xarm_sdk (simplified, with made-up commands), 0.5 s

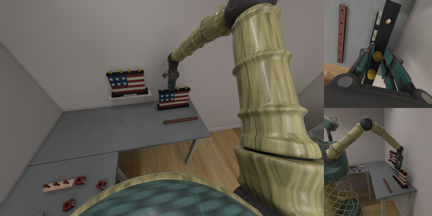R 876 -251 220, 0 1 -100, 100 -3 0, 26. Base. Head -12 44. Camera 131 -17 726, 71 -15 -69, -20 -98 0
arm.set_servo_cartesian([876.1, -251.5, 220.1, -179.9, -0.7, 88.5])
arm.set_gripper_position(200)
base.move(0.0, 0.0, 0.0)
head.move(-11.7, 43.8)

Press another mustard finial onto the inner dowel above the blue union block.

arm.set_servo_cartesian([875.8, -251.1, 242.5, -179.3, -0.1, 88.5])
base.move(-0.1, 0.0, 0.0)
